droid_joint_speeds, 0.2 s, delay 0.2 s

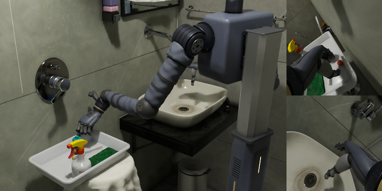R joints -3 25 -14 117 16 -44 9, 519 -182 944, 41 12 -90, 86 27 43, 96, tips 15 -12 123, 21 106 124, 4 106 125, -13 107 122, -28 104 102. L joints 14 24 -6 72 -19 -86 104, 485 504 796, 11 12 -99, 19 -98 -10, 30, tips 15 -16 124, 15 -78 125, 6 -43 75, -10 -40 66, -21 -39 59. Torso joints 811. Base. Camera -911 1148 1622, 75 -54 -38, -58 -81 0

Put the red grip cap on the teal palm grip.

[0.00, 0.00, 0.00, 0.00, 0.00, 0.00, 0.00, 0.00, 0.000, 0.000, 0.000, 0.000, 0.000, 0.000, 0.000, 0.000, 0.000, 0.000, 0.000, 0.000, 0.000, 0.000, 0.000, 0.00, 0.00, 0.00, 0.00, 0.00, 0.00, 0.00, 0.69, 0.000, 0.000, 0.000, 0.000, 0.000, 0.000, 0.000, 0.000, 0.000, 0.000, 0.000, 0.000, 0.000, 0.000, 0.000, 0.000, 0.000, 0.000, 0.00]
